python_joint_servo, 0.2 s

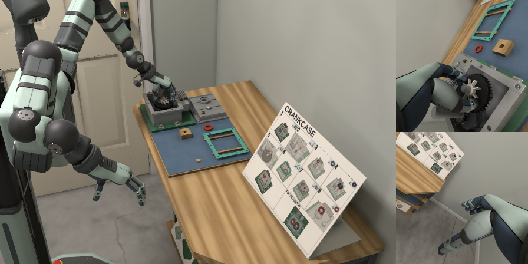R joints 165 0 -87 104 -77 -36 -17, 316 -464 405, 0 0 -100, 100 0 0, 81, tips 13 -10 103, 18 89 104, 3 90 105, -11 90 102. L joints 158 37 -32 127 -10 15 -47, 412 405 110, 2 3 -100, -100 -5 -3, 41, tips 13 -12 104, 20 -66 105, 5 -66 105, -8 -34 55. Torso joints 734. Base. Camera 442 -1319 1190, 5 81 -58, 100 -6 0
right.servo_j([2.884, 0.001, -1.526, 1.815, -1.340, -0.634, -0.305])
right.gripper.move(0.081)
right.move_thumb(0.013, -0.010, 0.103)
right.move_index(0.018, 0.089, 0.104)
right.move_middle(0.003, 0.090, 0.105)
right.move_ring(-0.011, 0.090, 0.102)
left.servo_j([2.765, 0.650, -0.557, 2.217, -0.175, 0.263, -0.826])
left.gripper.move(0.041)
left.move_thumb(0.013, -0.012, 0.104)
left.move_index(0.020, -0.066, 0.105)
left.move_middle(0.005, -0.066, 0.105)
left.move_ring(-0.008, -0.034, 0.055)
torso.move(0.734)
base.move(0.000, 0.000, 0.000)

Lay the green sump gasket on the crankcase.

right.servo_j([2.884, 0.004, -1.526, 1.813, -1.340, -0.634, -0.305])
left.servo_j([2.781, 0.580, -0.590, 2.228, -0.216, 0.231, -0.791])
left.gripper.move(0.040)
